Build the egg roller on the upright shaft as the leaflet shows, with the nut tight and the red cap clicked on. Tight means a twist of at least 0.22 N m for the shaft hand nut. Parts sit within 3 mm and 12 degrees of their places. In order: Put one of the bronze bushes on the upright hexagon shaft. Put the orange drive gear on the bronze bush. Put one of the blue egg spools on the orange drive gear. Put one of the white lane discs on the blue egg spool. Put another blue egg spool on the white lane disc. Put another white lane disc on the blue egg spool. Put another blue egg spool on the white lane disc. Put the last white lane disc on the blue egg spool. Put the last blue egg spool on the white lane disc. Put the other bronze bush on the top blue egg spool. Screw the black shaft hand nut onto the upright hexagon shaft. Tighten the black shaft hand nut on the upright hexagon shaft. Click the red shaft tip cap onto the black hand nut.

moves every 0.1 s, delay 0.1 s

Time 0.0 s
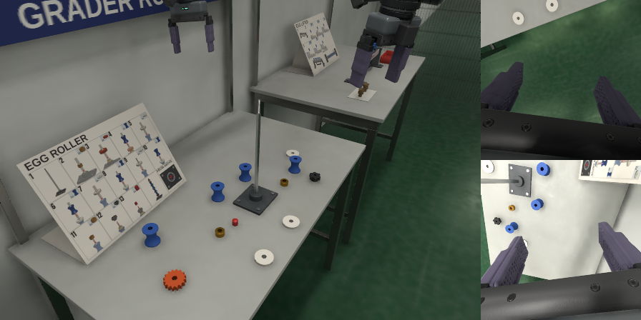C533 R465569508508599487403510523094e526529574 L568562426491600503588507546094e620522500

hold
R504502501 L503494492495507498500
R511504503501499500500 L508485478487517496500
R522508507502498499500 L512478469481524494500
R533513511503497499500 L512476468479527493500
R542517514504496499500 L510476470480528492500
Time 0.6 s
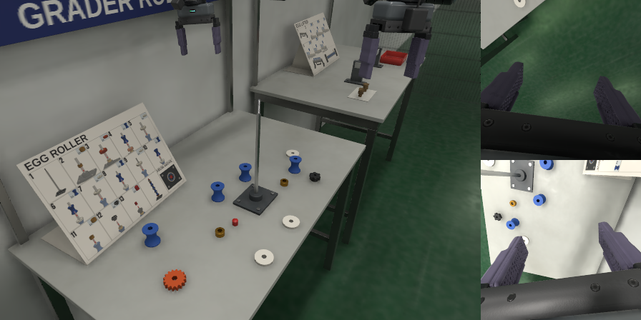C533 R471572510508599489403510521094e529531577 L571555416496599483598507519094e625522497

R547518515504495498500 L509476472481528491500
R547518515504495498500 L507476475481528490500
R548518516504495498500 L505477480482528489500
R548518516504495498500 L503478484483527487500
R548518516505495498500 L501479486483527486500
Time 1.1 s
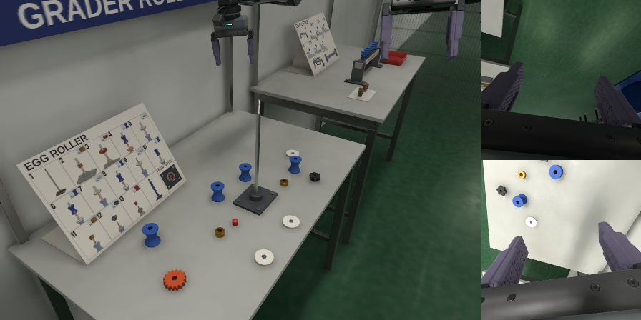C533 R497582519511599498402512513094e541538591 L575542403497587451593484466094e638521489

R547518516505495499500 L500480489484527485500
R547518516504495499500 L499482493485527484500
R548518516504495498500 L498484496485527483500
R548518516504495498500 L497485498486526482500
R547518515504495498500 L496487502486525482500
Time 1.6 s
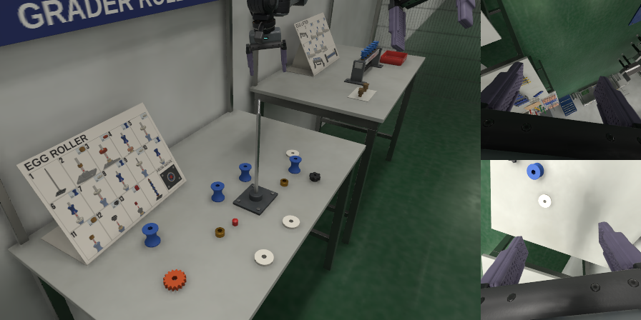C533 R524592528513599508401513504094e550540605 L575532399490571430555445437094e654515480

R547518516505496498500 L495490505486525481500
R548518516505496498500 L496493507487526480500
R547518515504495498500 L496495509487526480500
R547518516504495498500 L496498513487525480500
R547517516504495499500 L497501515487524479500
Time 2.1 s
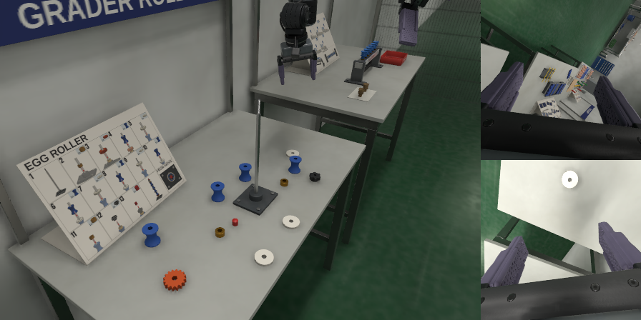C533 R550602537515597517401516497094e555539614 L573527403478557421497418443094e669500470

R547517516504495499500 L497504517488524479500
R547518516504495498500 L498506519488525479500
R548518515504495498500 L500508522488525478500
R548517515504496498500 L501510524488525478500
R547517515504496498500 L502512525488525479500
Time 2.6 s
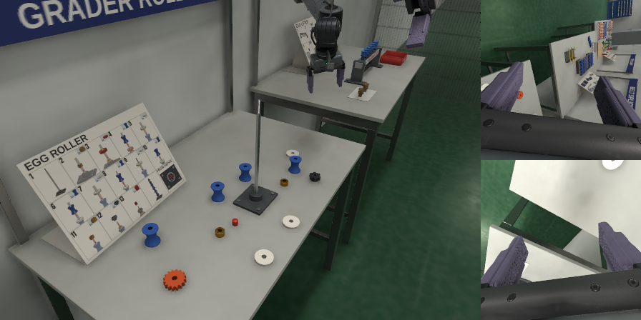C533 R577612546515595526402519488094e560539618 L572530413462550422442422477094e679485465

R548517516504495498500 L504515527488525479500
R547517516504495499500 L507517530488525478500
R545517516504495499500e522496488 L509518532488525479500e513487502
R537513512503496498500e521496489 L511519534489526480500
R526509507502498499500 L514520536489527479500
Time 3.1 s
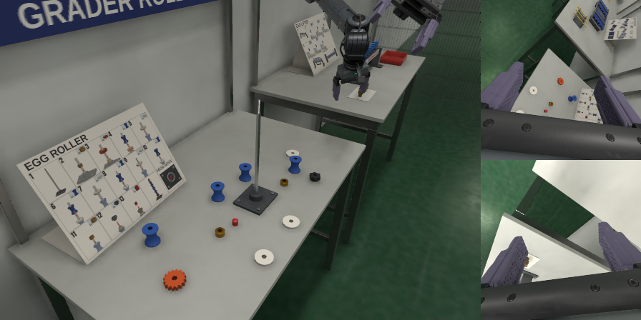C533 R602621554515592535404523481094e570537614 L575539430448552433417452528094e687477465

R516506506501499500500 L516521539489527480500
R511504504501499500500 L519521540489527481500
R507502502 L520522539490526481500
R503501500 L519520537491524483500
L513514526494517488500
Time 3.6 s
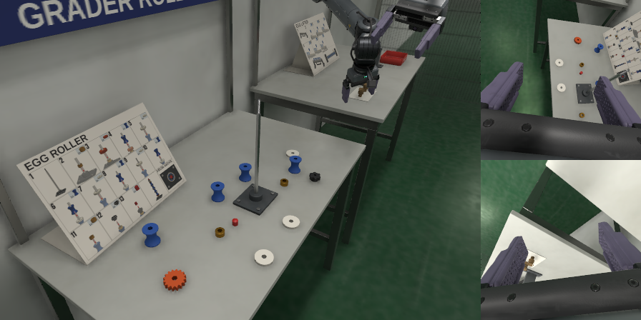C533 R609624557515592537405523480094e575536611 L585551451439562450432492573094e696474469

L506507511498508495500
hold
hold
L500500500
hold
Re496501504
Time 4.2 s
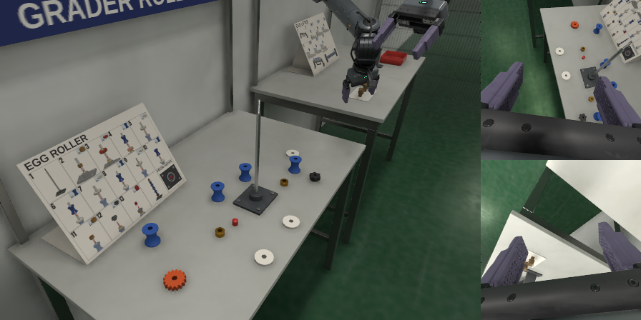C533 R610624557515592537405523480094e575536611 L587553456439565455441500580094e699473471

hold
Re494501505
R500500499500500499500
R499500500e496501503
hold
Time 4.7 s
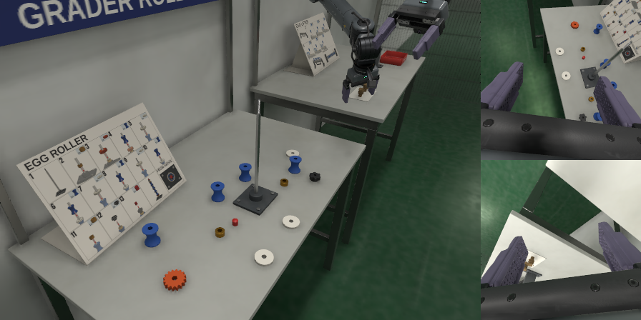C533 R609624557515592537405523480094e573536613 L587553456439565455441500580094e699473471

hold
hold
hold
B499502496
B498506489
B497511482
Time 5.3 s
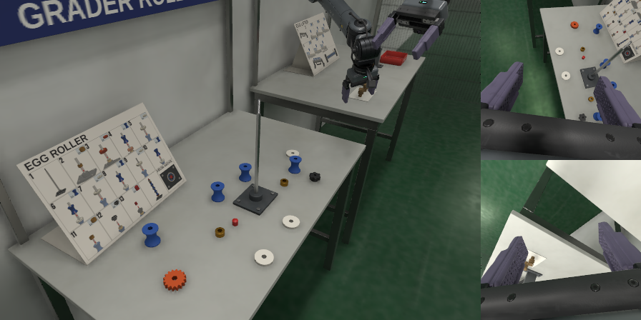C533 R609624557515591537405524480094e573537613 L587553456438565455441500581094e699473470

B497515475
B496519467
B495523460
B493527454
B493530448
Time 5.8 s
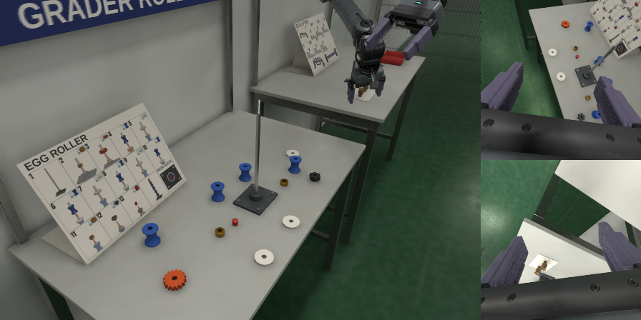C533 R615624553519591536403524491094e585537614 L582553455434565462450500587094e695473458

B493534443
B492537437
B491539432
B491542429
B491544425
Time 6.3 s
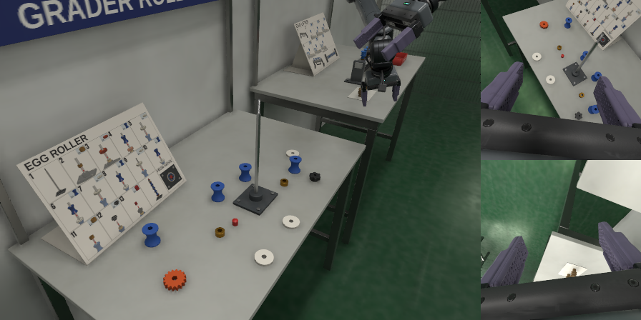C533 R627624544527591530404524513094e611537610 L572554456427565478471500596094e682473433

B491546422
B491546421
B491547419
B491548418
B491549418
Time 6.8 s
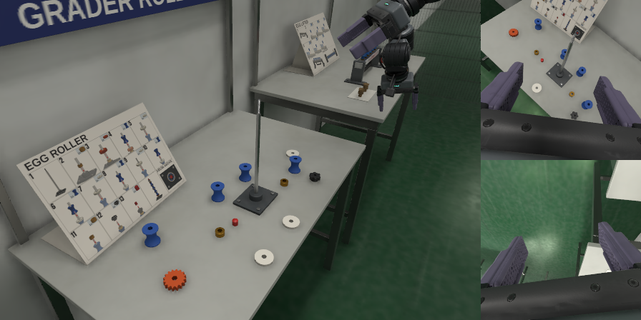C533 R638624529535591521412524541094e642537596 L559554461424565501501500600094e658473406

B491548419
B491547420
B491545422
B491543425
B491542428
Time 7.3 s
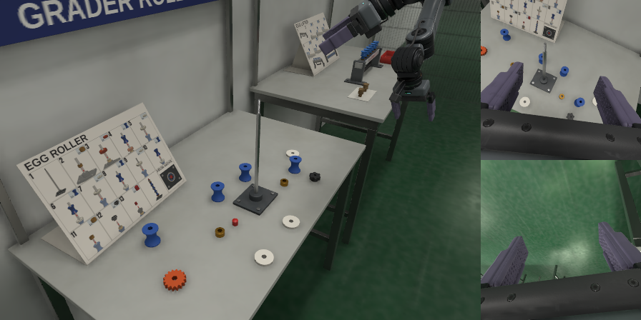C533 R644624510539591509429524566094e668537573 L548553469428565524531500595094e625473387

B492540432
B492537437
B493533442
B493530448
B494527454
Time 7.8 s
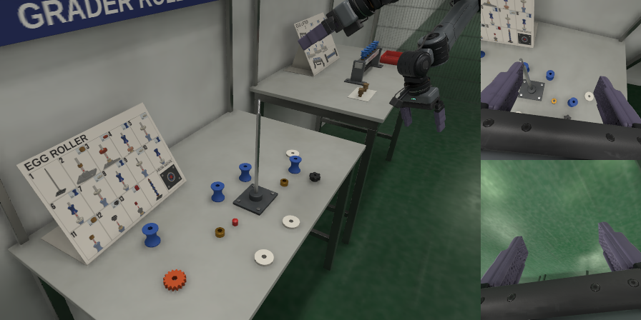C533 R644624494541591499448524582094e684537549 L542553479436565541554500584094e595473380

B494523461
B495519467
B496515474
B497511481
B499506489
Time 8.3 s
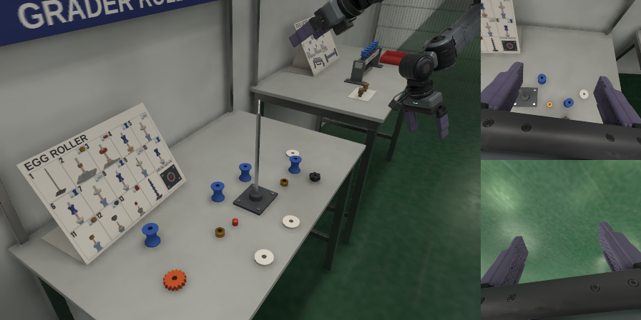C533 R642624485540591493460524588094e690537533 L539553485443565550566500575094e577473379

hold
hold
hold
hold
hold
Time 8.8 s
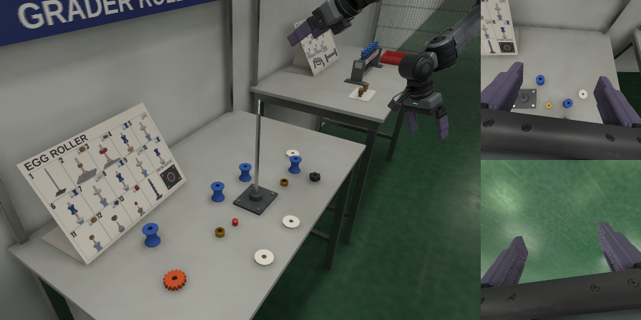C533 R642624484540591492462524589094e690537531 L539553486444565551567500574094e575473379

hold
R500502500 L500502500
R500505500e500505500 L500505500e500505500
R500508500e500510500 L500508500e500509500
R500511500e501513501 L500511500e500512499
R500514500e500515501 L500514500e500515500
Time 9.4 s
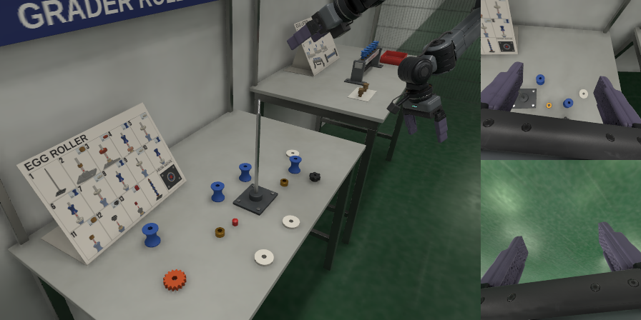C533 R642627484540591492462524589094e690539531 L538556486444565551567500574094e575475379

R500518501e500518500 L500518500e500518500
R500520500e500520500 L500520500e500520500
R500522499e499520499 L500523500e500522501
R500525500e498520498 L500525500e499523502
R500524500e499520499 L500524500e500522501
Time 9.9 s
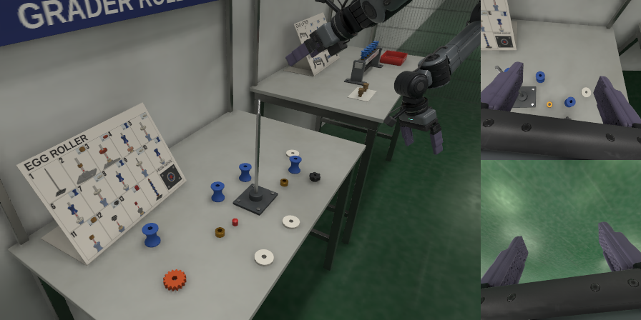C533 R642638484540591492462524589094e690549531 L538568486444565551567500574094e575485379

R500522500e499520500 L500521500e500521500
R500520500e500520500 L500519500e500520500
R500519500e500520500 L500520500e500520500
R500519500e500520500 L500520500e500520500
R500519500e500520501 L500519500e500519500
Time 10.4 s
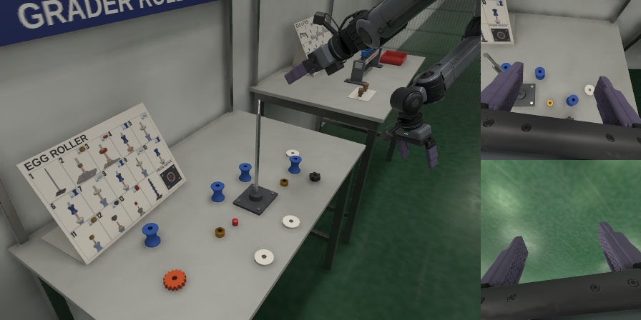C533 R642650484540591492462524589094e689560531 L539580486444565551567500574094e575497379

R500520500e500520500 L500519500e500519500
R500519500e500520500 L500519500e500519500
R500520500e500520500 L500520500e500520500
R500520500e500520500 L500520500e500520500
R500520500e500520500 L500519500e500520500
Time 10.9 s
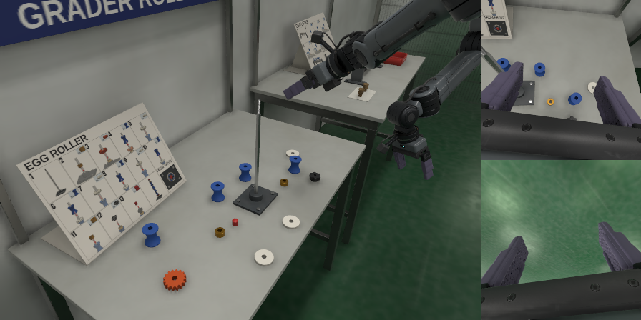C533 R642661484540591492462524589094e689571531 L539591486444565551567500574094e575508380

R500519500e500520500 L500519500e500519499
R500520500e500520500 L500521500e500520500
R500520500e500520500 L500521500e500521500
R500520500e500520500 L500520500e500520500
R500519500e500520500 L500519500e500519499
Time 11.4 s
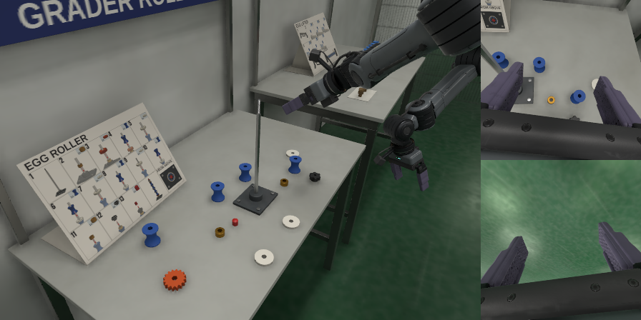C533 R642672484540591492462524589094e689582531 L539602486444565551567500574094e574519380

R500519500e500520500 L500519500e500519499
R500519500e500520501 L500519500e500520499
R500521500e499520500 L500521500e500520500
R500521500e499520500 L500521500e500520500
R500520500e500520500 L500519500e500520500
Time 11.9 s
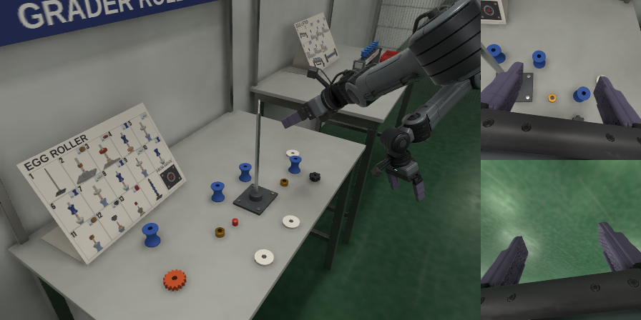C533 R642683484540591492462524589094e689593531 L539613486444565551567500574094e575530380

R500519500e501520500 L500518499e500519499
R500520500e500520500 L500520500e500520500
R500519500e500520500 L500520500e500520500
R500520501e500520500 L500520500e500520500
R500521500e500520500 L500520500e500520500
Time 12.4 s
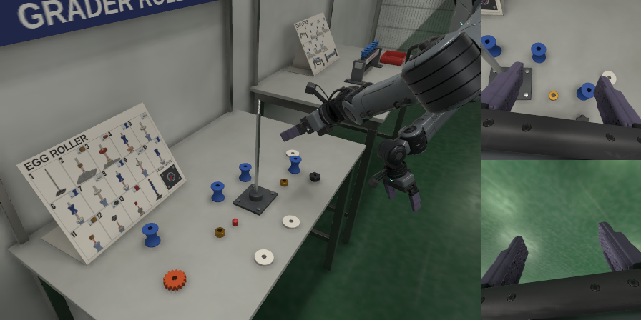C533 R642694484540591492462524589094e689604531 L539624486444565551567500574094e575541379

R500521500e500520500 L500521500e500521500
R500519500e500520500 L500520500e500520500
R500519500e500520500 L500519500e500519500
R500520500e500520500 L500519500e500520500
R500520500e500520500 L500520500e500520500
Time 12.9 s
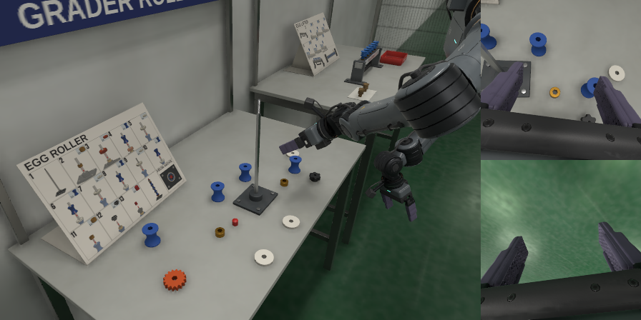C533 R642705484540591492462524589094e689615531 L539635486444565551567500574094e575552379

R500519500e500520501 L500520500e500520500
R500519500e500520501 L500519500e500520500
R500520500e500520500 L500520500e500520500
R500520500e500520500 L500520500e500520500
R500518500e500520500 L500518500e500519500
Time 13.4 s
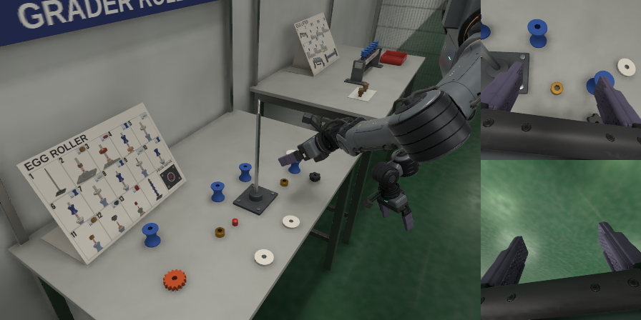C533 R642716484540591492462524589094e690626531 L539646486444565551567500574094e575563379

R500516500e501520501 L500516500e501518499
R500513500e502518502 L500513500e501516498
R500510500e501513501 L500510500e500511499
R500506500e500507500 L500506500e500506500
L500503500
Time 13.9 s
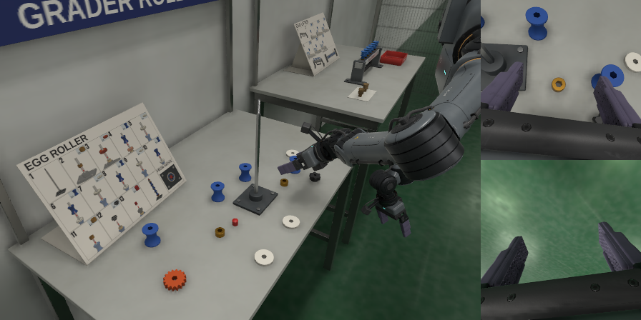C533 R642723484540591492462524589094e690636531 L539653486444565551567500574094e575572379

hold
R500501500
hold
hold
L497511504500500500460
L494521509500500500460
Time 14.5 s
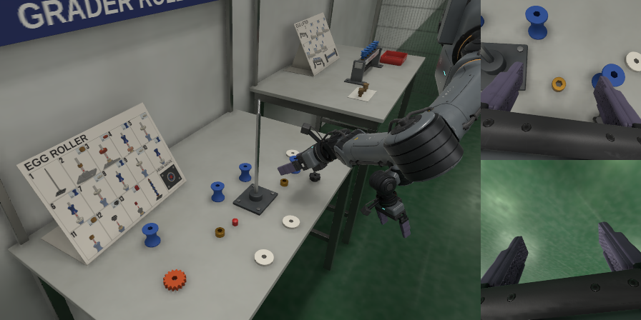C533 R642724484540591492462524589094e690637531 L538654486444565551567500574094e575573379

L493528512500500500460
L492530512
L494526508500500500460
L497520504
L499517501
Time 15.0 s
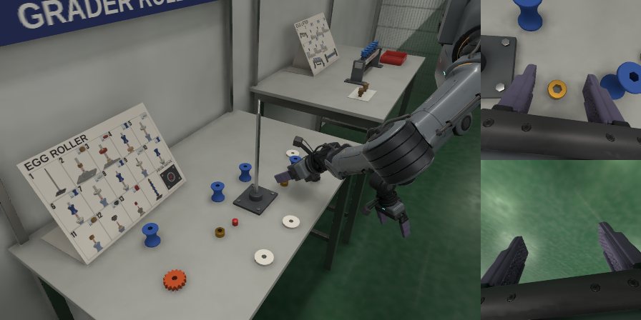C533 R642724484540591493462524589094e690637531 L535668491444565551567500574056e570581388

L500514500
L500508500
L500503500
hold
L500500500500500500460
L500500500500500500460
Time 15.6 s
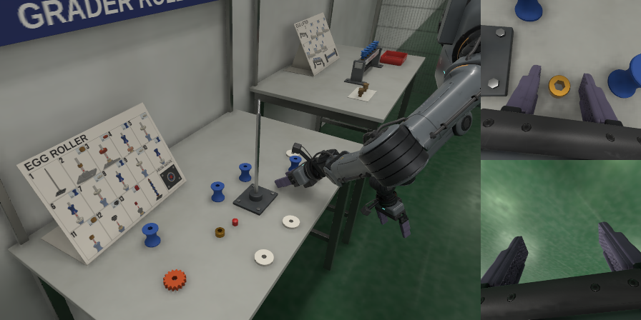C533 R642724484540591492462524589094e690637531 L535673491444565551567500574052e570585390

L500500500500500500460
hold
L500500500500500500460
L500500500500500500465
hold
hold
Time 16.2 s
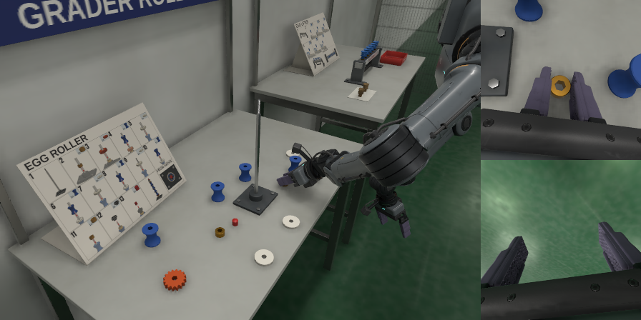C533 R642724484540591492462524589094e690637531 L535673491444565551567500574027e570584390

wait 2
L500484500
L500467499e500480488
L496455495499502500500
L493449492500504500500
L492446490500504500500
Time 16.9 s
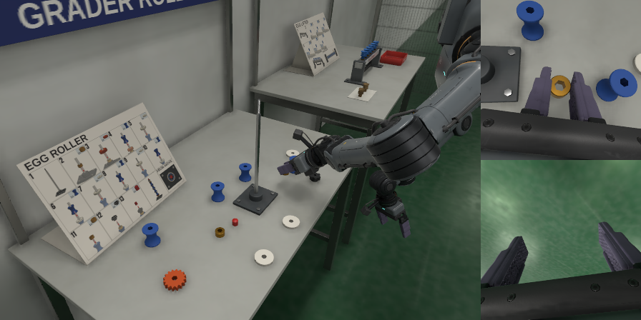C533 R642724484540591492462524589094e690637531 L534658490445565552569500573027e570577385

L492447489500505500500
L492447490500505500500
L492447490500505500500
L491447489500505500500
L490447488500505499500
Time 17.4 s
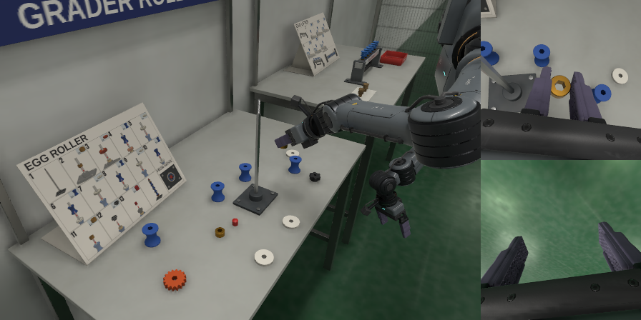C533 R642724484540591492462524589094e690637531 L530629484449565557575500566027e579563373

L490447487500505499500
L489447486500505500500
L487449484500505500500
L485451481500505500500
L482455476500505500500
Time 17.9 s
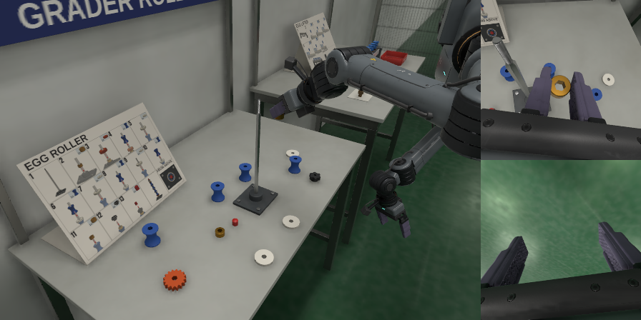C533 R642724484540591492462524589094e690637531 L524600476455565562581500559027e587555366

L479460473500505500500
L481469476500504500500
L486479482500503500500
L493489491
hold
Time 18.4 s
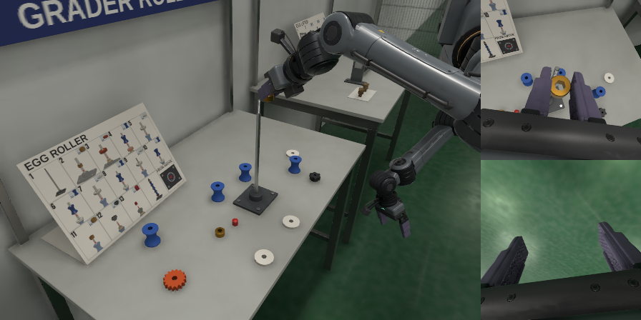C533 R642724484540591492462524589094e690637531 L515583464460565565585500553027e591552364

hold
hold
L493501509
L488503517e484496511
L488508517e485495511
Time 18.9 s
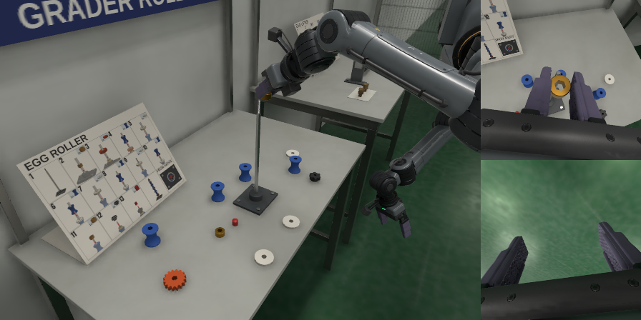C533 R642724483540591492462524589094e690637531 L513583466460565565585500552027e589552365

L491514513500500501500
L495523506
L499528501
L500524500500500500500
L500520500
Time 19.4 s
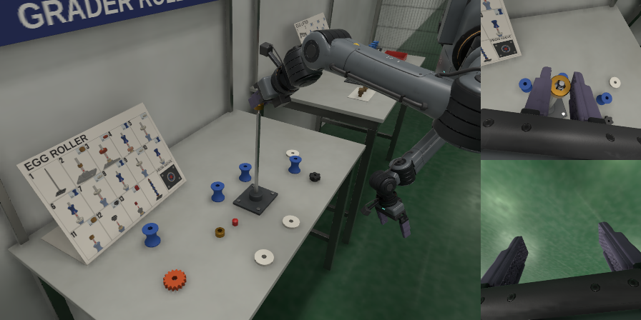C533 R642724484540591492462524589094e690637531 L510594471460565565585500552027e585552368

L500522500
L500528499
L500539500
L500548500
L500552500
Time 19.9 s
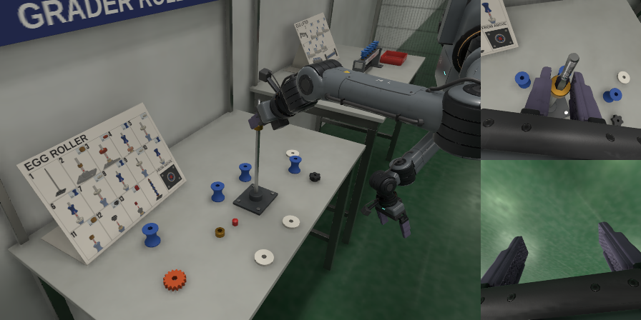C533 R642724484540591492462524589094e690637531 L510611471460565565585500552027e585555368

L499553500
L499554500
L500553500e489512510
L499553500e487511512
L499552500e488517513
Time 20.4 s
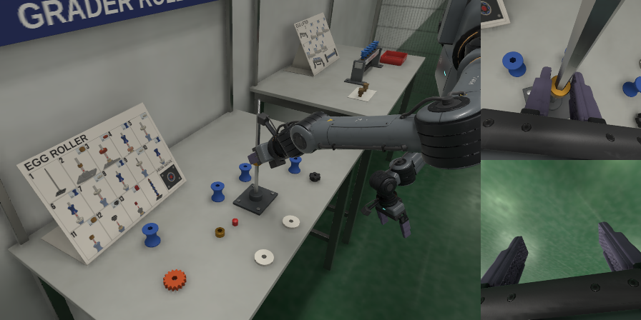C533 R642724484540591492462524589094e690637531 L510641471460565565585500552027e580562372

L499550500e488519514
L499546500
L499533500
L500521500
L499510500
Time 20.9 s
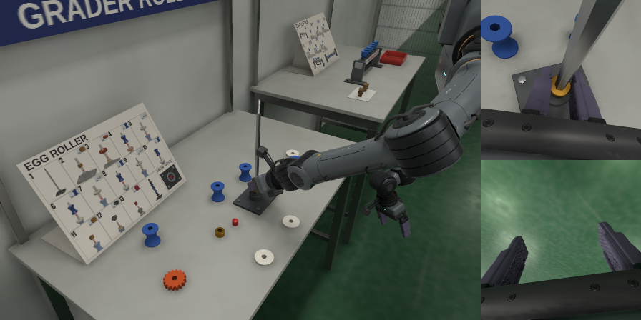C533 R642724484540591492462524589094e690637531 L510664471460565565585500552027e574571379

hold
hold
hold
L500500500500500500516
hold
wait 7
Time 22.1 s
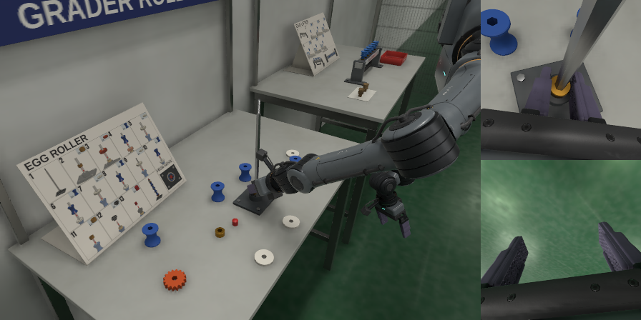C533 R642724484540591492462524589094e690637531 L510666471460565565585500552032e574572380

hold
L504497493
L511492482
L513489468500498500500
L509487457500496500500
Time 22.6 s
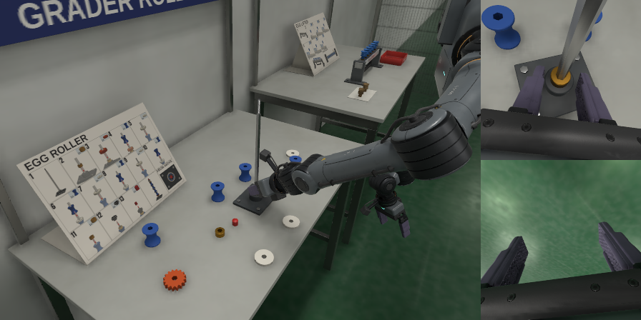C533 R642724484540591492462524589094e690637531 L513663466460565565585500553043e577570376

L496489454500491500535
L479495457501486501500
L467499460501483501500
L464500461501482501500
L464501461500481501500
